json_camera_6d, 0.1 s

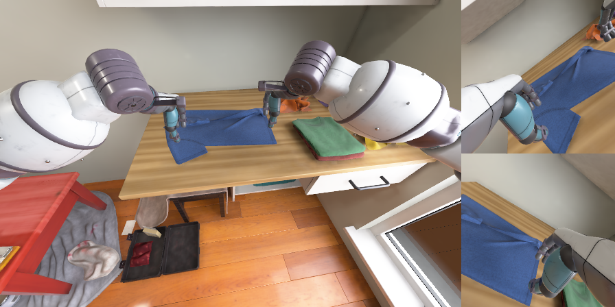R 148 -140 588, -1 62 79, -1 -79 62, 50, tips 21 23 153, 30 93 154, 6 94 155. L -178 -81 527, -1 62 79, 0 79 -62, 50, tips 21 -22 153, 30 -93 154, 6 -93 154. Base. Head 0 46. Camera 1229, 0 -69 -72
{"right": {"position": [0.148, -0.140, 0.588], "rotation": [-1.000, 0.004, -0.018, -0.014, -0.785, 0.619], "gripper": 0.050, "thumb": [0.021, 0.023, 0.153], "index": [0.030, 0.093, 0.154], "middle": [0.006, 0.094, 0.155]}, "left": {"position": [-0.178, -0.081, 0.527], "rotation": [1.000, 0.000, 0.007, 0.005, 0.787, -0.617], "gripper": 0.050, "thumb": [0.021, -0.022, 0.153], "index": [0.030, -0.093, 0.154], "middle": [0.006, -0.093, 0.154]}, "base": [0.000, 0.000, 0.000], "head": [0.000, 0.804]}

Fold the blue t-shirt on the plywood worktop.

{"right": {"position": [0.149, -0.137, 0.591], "rotation": [-0.999, 0.029, -0.030, -0.041, -0.785, 0.619], "gripper": 0.047, "thumb": [0.021, 0.026, 0.153], "index": [0.030, 0.092, 0.154], "middle": [0.006, 0.092, 0.154]}, "left": {"position": [-0.178, -0.078, 0.529], "rotation": [1.000, 0.000, 0.007, 0.004, 0.787, -0.617], "gripper": 0.048, "thumb": [0.021, -0.024, 0.153], "index": [0.030, -0.092, 0.154], "middle": [0.006, -0.091, 0.154]}, "base": [0.000, 0.000, 0.000], "head": [0.001, 0.804]}
